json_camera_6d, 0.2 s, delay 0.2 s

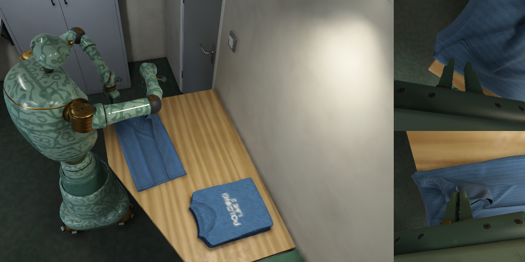R -274 -195 1742, -6 64 77, 49 69 -54, 4. L -516 -172 1821, -6 64 77, 71 57 -42, 20. Base. Camera 1381, 5 -64 -77
{"right": {"position": [-0.274, -0.195, 1.742], "rotation": [0.868, -0.347, 0.355, 0.493, 0.686, -0.536], "gripper": 0.004}, "left": {"position": [-0.516, -0.172, 1.821], "rotation": [0.700, -0.522, 0.487, 0.711, 0.565, -0.418], "gripper": 0.020}, "base": [0.000, 0.000, 0.000]}

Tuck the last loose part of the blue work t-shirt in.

{"right": {"position": [-0.274, -0.195, 1.742], "rotation": [0.868, -0.347, 0.355, 0.493, 0.686, -0.536], "gripper": 0.006}, "left": {"position": [-0.511, -0.178, 1.809], "rotation": [0.701, -0.520, 0.487, 0.711, 0.564, -0.420], "gripper": 0.020}, "base": [0.000, 0.000, 0.000]}
